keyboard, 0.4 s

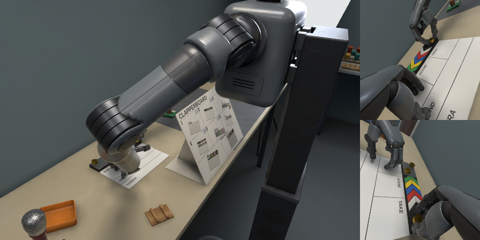R -173 675 1020, 1 100 -1, -95 0 -33, 16, tips 16 30 123, 25 62 124, 6 62 124, -13 42 57. L -204 692 811, 0 100 0, 48 0 -88, 37, tips 17 -20 123, 26 -73 125, 6 -73 124, -13 -40 66. Base. Camera 711, 2 49 87, 100 -4 0

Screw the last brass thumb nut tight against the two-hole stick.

R> a1 f1 w2 e49 x15 thumb 1 1 -1 L> x3 thumb -1 1 1
